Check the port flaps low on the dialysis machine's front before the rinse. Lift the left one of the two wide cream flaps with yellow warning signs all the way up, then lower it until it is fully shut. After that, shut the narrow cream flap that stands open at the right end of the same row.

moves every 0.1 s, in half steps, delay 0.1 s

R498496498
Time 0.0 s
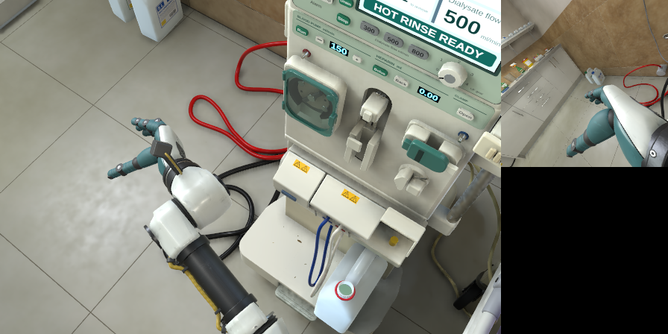C561 R434694366409538517523512596096t515488623i521606624m504606625r487607622l472604602e504685259

Rt507504501i500503499m500501500
Rt537527501i501509496m500509499r500504499
Rt557557487i503525486m500522495r499513495l497504497
Rt548580466i505530479m500538483r497528485l494509493
Rt508585454i504526478m500534480r496530480l490516486
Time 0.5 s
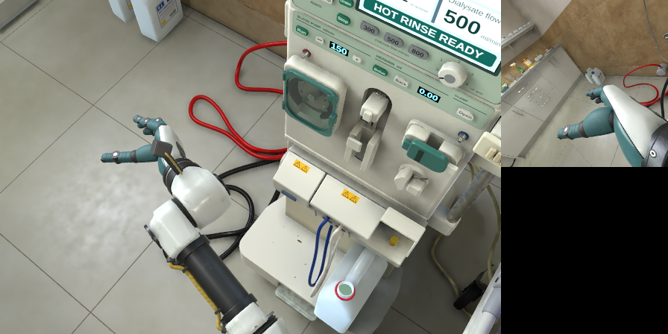C561 R434694366409538517523512596080t566528618i523623616m504624622r487617618l470606601e504685259

Rt485558465i503515485m501520484l491516485
Rt480528484i501505495m501508492r498509492l495507493
Ri501502498m500502497l498501498
Rt496502500i499482510m500489508r500496504l499500500
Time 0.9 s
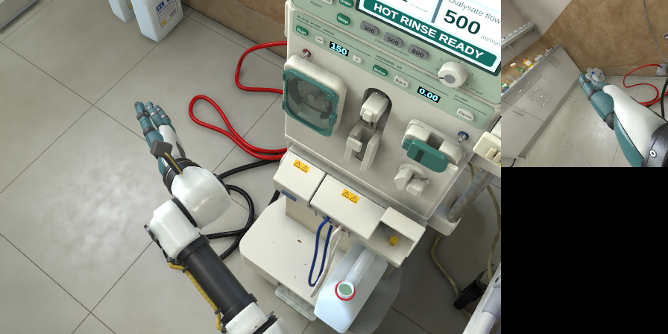C561 R434694366409538517523512596030t561600576i526639602m505652603r483643600l462619590e504685259

Rt501498502i497459511m500464517r502476514l501492505
Rt502497503i497449501m500446510r503453513l504472508
Rt504496502i498464492m500450498r503450503l506458502
Rt505497501m500471493r502465493l505466495
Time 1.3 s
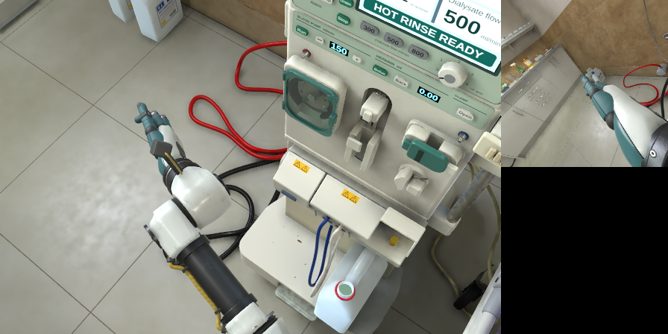C561 R434694366409538517523512596000t561599578i523590610m504604618r486604615l465596600e504685259

Rt503498500i500495497l502483494
Rt501498501m500496498r500494496
Ri500496498m500495497r500494496l501494496
R510514497499506492500i499476479m500472477r501473476l503478479
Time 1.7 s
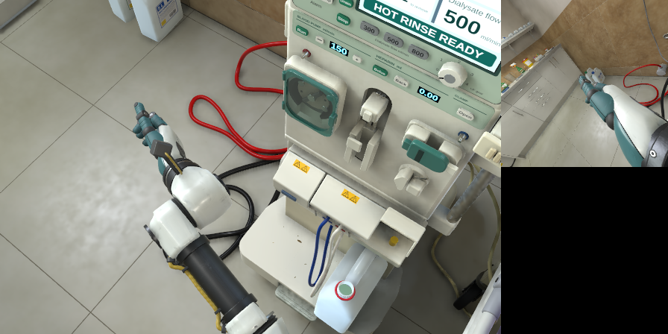C561 R434694366409538517523512596000t564596579i523580605m505584611r487579607l468571593e504685259

R528540496500516482500i499476479m500474477
R544562496498524472500i501495496m502495496r501495496l499496497
R548570495498526470500t499501500i501499499m501499499r500499499l500499499
R548572495496526468500t497502499i501499498m501499498r500499498
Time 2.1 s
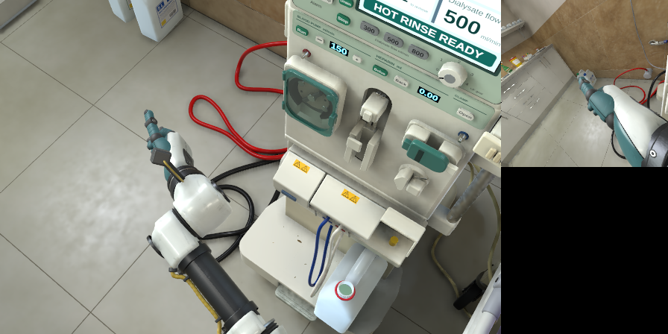C561 R441704366417550527535509593000t564595580i521561591m504562596r488558590l471553579e504688255

R548570495496526470500t496502499i500498498m501498497r500498498l500499498
R548570495496526470500t496502499i500498497m500498497r500498497l500499498
R548570495498526470500t496502499i500498497m500498497r500498497
R548570495498526468500t496502499
